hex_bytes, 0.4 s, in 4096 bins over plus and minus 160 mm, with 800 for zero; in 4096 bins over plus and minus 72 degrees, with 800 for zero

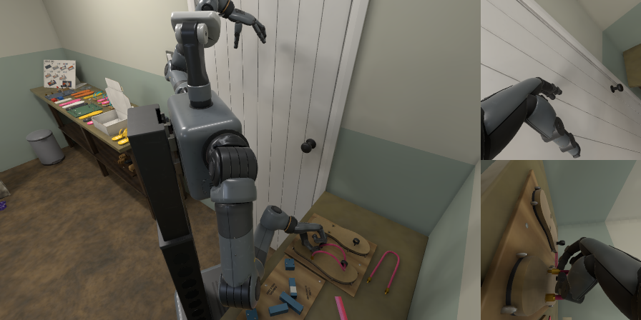R 276 806 544, 46 65 -61, 88 -27 38, 0, tips 16 36 107, 25 54 109, 6 45 63, -14 43 57. L 32 189 1116, 18 95 27, -98 19 2, 96, tips 17 13 122, 29 -106 123, 6 -107 125, -18 -107 121. Base. Camera 848, -2 58 81, 100 3 0

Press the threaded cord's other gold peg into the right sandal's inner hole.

80B7FE7E27C880E7F8FFF800800800800800800800800800800800800800800800800800800000800800800800800800800800800800800800800800800
